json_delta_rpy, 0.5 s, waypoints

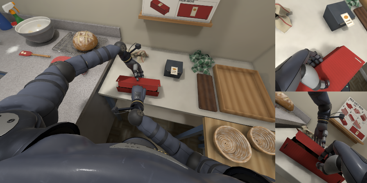R 431 99 79, 52 9 -85, 84 14 53, 0, tips 15 37 124, 15 59 127, 6 44 74, -10 40 66, -21 39 59. L 540 101 80, -65 -45 -61, -75 25 61, 60, tips 15 -10 124, 21 -84 125, 4 -86 125, -13 -82 122, -27 -83 109. Base. Camera 116 16 636, 49 12 -86, 23 -97 0

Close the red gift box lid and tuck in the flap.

{"right": {"position": {"x": 0.5, "y": -0.6, "z": 10.2}, "rotation": {"roll": 0.1, "pitch": -2.9, "yaw": 0.3}, "grip": 0.01, "thumb": {"thumb_x": -0.1, "thumb_y": -0.1, "thumb_z": 0.0}, "index": {"index_x": -0.6, "index_y": -0.1, "index_z": -0.8}, "middle": {"middle_x": -0.1, "middle_y": 0.4, "middle_z": 0.7}, "ring": {"ring_x": -0.1, "ring_y": 0.2, "ring_z": 0.5}, "little": {"little_x": 0.8, "little_y": 0.1, "little_z": -0.3}}, "left": {"position": {"x": -0.8, "y": -0.2, "z": -1.2}, "rotation": {"roll": 0.0, "pitch": 0.0, "yaw": 0.5}, "thumb": {"thumb_x": -0.4, "thumb_y": 0.4, "thumb_z": 0.0}, "index": {"index_x": 0.0, "index_y": -0.5, "index_z": 0.0}, "middle": {"middle_x": 0.0, "middle_y": -0.2, "middle_z": 0.1}, "ring": {"ring_x": 0.0, "ring_y": -3.7, "ring_z": 0.0}, "little": {"little_x": 0.0, "little_y": 0.1, "little_z": 0.0}}}
